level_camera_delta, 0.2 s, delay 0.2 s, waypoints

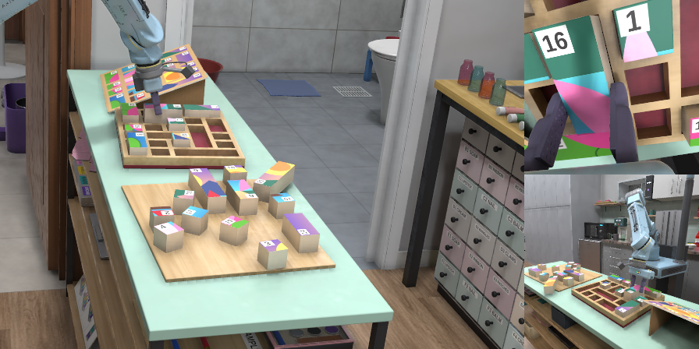R -187 698 2022, 24 97 5, 20 0 -98, 38. Base. Camera 763, 4 39 92, 100 -10 0

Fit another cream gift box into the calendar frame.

R500511500500499500494 B500500500
